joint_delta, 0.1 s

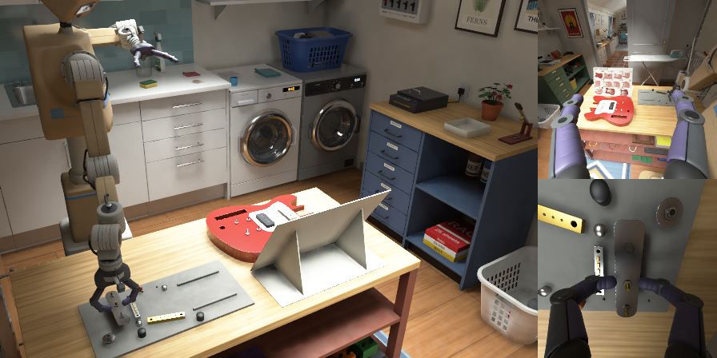R joints -1 29 96 54 15 -82 65, -25 -707 38, 0 -1 -100, -100 -8 0, 28, tips 0 -22 129, 0 22 130. L joints 83 35 -68 139 -33 -21 -165, 295 -60 544, 21 -95 -21, -98 -21 0, 126, tips 0 75 146, 0 -74 147. Torso joints 705. Base. Camera -127 -1806 979, 40 79 -46, 90 -44 3

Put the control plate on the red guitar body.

R497495493529507473497485t500503499i500494498 B500500500
